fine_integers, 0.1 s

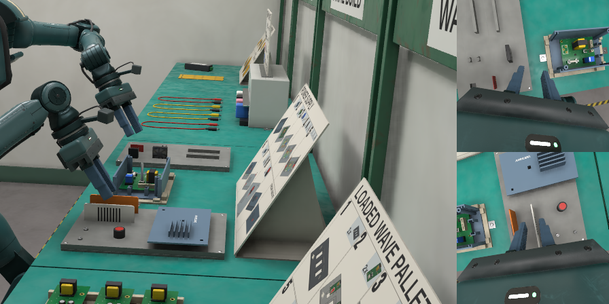R 437 -251 80, 52 0 -85, 0 -100 0, 25. L 422 166 101, 51 -18 -84, -34 -94 0, 36. Base. Camera 674 -1444 508, 0 96 -27, 100 2 5
43729,-25064,7967,-30236,-42,-8505,2545,42151,16575,10061,28802,-4976,8453,3582,0,0,0

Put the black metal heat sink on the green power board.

43727,-25078,7961,-30239,-41,-8507,2545,41769,19493,8165,29976,-1093,8683,3582,4,1,0
